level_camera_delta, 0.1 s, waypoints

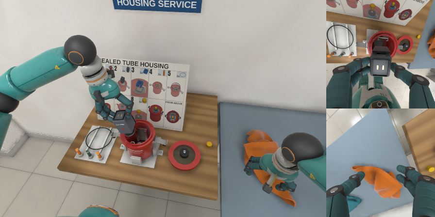R 306 588 231, 9 99 13, -77 -1 63, 71, tips 0 -44 145, 12 44 147, -12 43 147. L -154 456 391, 22 97 -5, 97 -22 -13, 40, tips 0 28 145, 12 -29 147, -12 -29 147. Base. Camera 702, -2 74 68, 100 3 0

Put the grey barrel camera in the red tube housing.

R527514469499504500500t500500500i500500499m500500500 L541505510506507521486t500479493i500518495m500518495 B500500500
